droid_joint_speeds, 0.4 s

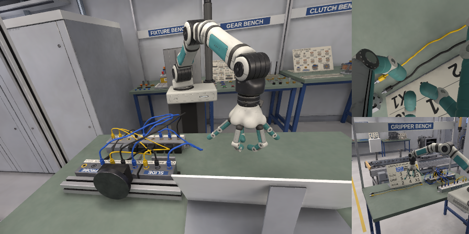R joints -20 47 65 0 68 24, 694 233 147, -1 -1 -100, 100 -6 -1, 28, tips 0 -23 132, 110 -36 132, 13 18 132, -13 18 132, -110 -36 131. Torso joints 659. Base. Camera 1152 87 473, -90 -14 -41, -10 99 -11

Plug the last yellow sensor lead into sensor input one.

[-0.01, 0.38, -0.23, 0.00, -0.15, 0.01, 0.83, 0.000, 0.000, 0.000, 0.000, 0.000, 0.000, 0.000, 0.001, 0.002, 0.000, 0.002, 0.000, -0.003, -0.001, -0.003, 0.000, 0.000, 0.000, 0.000]
